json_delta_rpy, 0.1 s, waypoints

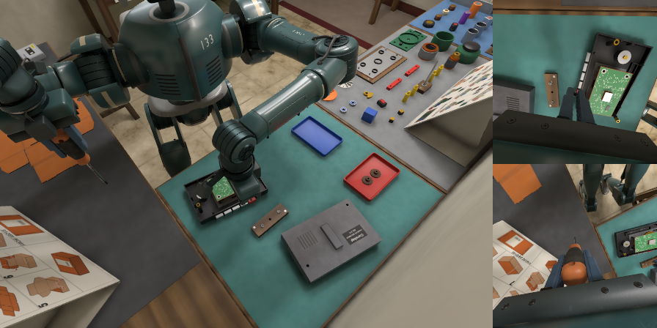R 291 -295 250, -3 0 -100, -3 100 0, 32. L 461 3 92, 0 0 -100, -100 -7 0, 8. Base. Camera 756 -77 676, -53 18 -83, 39 92 -5

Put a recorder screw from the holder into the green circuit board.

{"right": {"position": {"x": 0.0, "y": 0.3, "z": 0.4}, "rotation": {"roll": -0.1, "pitch": 0.0, "yaw": 0.5}, "grip": 0.00}, "left": {"position": {"x": -42.8, "y": -42.4, "z": -4.4}, "rotation": {"roll": 0.2, "pitch": -0.2, "yaw": 0.0}, "grip": 0.00}, "base": {"forward": 0.2, "left": 0.1, "turn_left": 0.0}}
